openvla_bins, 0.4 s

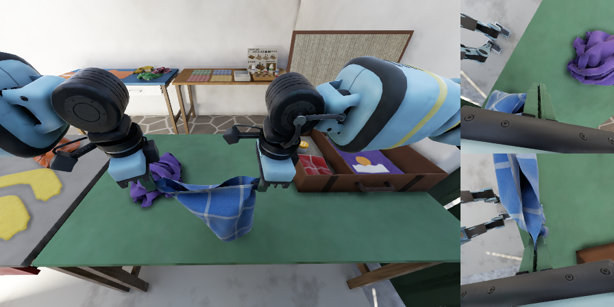R 77 77 369, -6 71 70, -1 -70 71, 2. L -189 73 363, 0 72 70, -38 -65 66, 2. Base. Head 0 41. Camera 1377, 0 -75 -66

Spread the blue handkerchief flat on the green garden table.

138 159 177 123 131 125 3 142 155 173 123 141 140 10 128 128 128 128 128
